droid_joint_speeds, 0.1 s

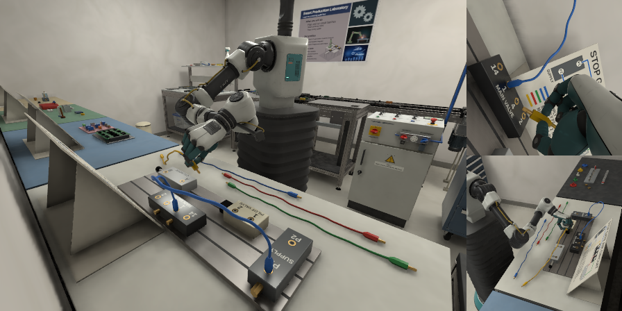R joints -14 53 119 -7 -104 57, 304 -553 132, -30 -47 -83, 60 -77 22, 2, tips 18 34 107, 19 56 109, 6 45 65, -10 42 58, -22 41 53. Torso joints 435. Base. Camera 841 -698 385, -82 43 -38, 46 89 0

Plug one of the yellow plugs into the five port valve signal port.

[0.59, -0.07, -0.62, -0.03, 0.05, -1.09, 1.00, 0.002, 0.010, -0.005, 0.000, 0.000, 0.000, 0.000, -0.004, -0.011, 0.000, 0.000, 0.000, 0.000, 0.000, 0.000, 0.000, 0.000, 0.000, 0.00]
